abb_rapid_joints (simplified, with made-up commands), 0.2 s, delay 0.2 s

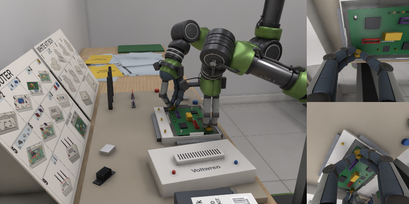R joints -15 0 112 15 -76 158, 484 -81 68, -3 -1 -100, -78 -63 3, 9, tips 0 -13 146, 12 13 147, -12 12 146. L joints -13 -4 116 40 -104 108, 405 76 68, 0 2 -100, -14 -99 -2, 9, tips 0 13 146, 12 -12 147, -12 -13 147. Torso joints 595. Base. Camera 643 804 435, -10 -92 -38, -99 11 -1
T_ROB_R: MoveAbsJ [-15.3,-0.2,112.1,15.4,-76.5,157.8], v10, fine, tool0;
T_ROB_R: g_MoveTo 8.9;
T_ROB_R: Set_thumb [0.0,-13.4,145.7];
T_ROB_R: Set_index [11.5,12.9,146.7];
T_ROB_R: Set_middle [-11.5,12.2,146.4];
T_ROB_L: MoveAbsJ [-13.4,-4.0,116.0,40.0,-103.9,108.0], v10, fine, tool0;
T_ROB_L: g_MoveTo 9.0;
T_ROB_L: Set_thumb [0.0,13.5,145.6];
T_ROB_L: Set_index [11.5,-12.3,147.0];
T_ROB_L: Set_middle [-11.5,-12.9,146.5];
Set_torso [594.8];
Set_base [0.0,0.0,0.0];

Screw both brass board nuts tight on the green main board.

T_ROB_R: MoveAbsJ [-10.3,6.7,103.7,39.9,-102.7,107.1], v500, fine, tool0;
T_ROB_R: g_MoveTo 8.3;
T_ROB_R: Set_thumb [0.0,-13.6,145.0];
T_ROB_R: Set_index [11.5,11.9,146.5];
T_ROB_R: Set_middle [-11.5,12.6,146.7];
T_ROB_L: MoveAbsJ [-19.6,-11.5,122.9,14.6,-75.4,158.5], v600, fine, tool0;
T_ROB_L: g_MoveTo 8.3;
T_ROB_L: Set_thumb [0.0,13.4,146.0];
T_ROB_L: Set_index [11.5,-12.6,146.5];
T_ROB_L: Set_middle [-11.5,-11.7,147.1];
Set_base [0.1,0.1,0.0];
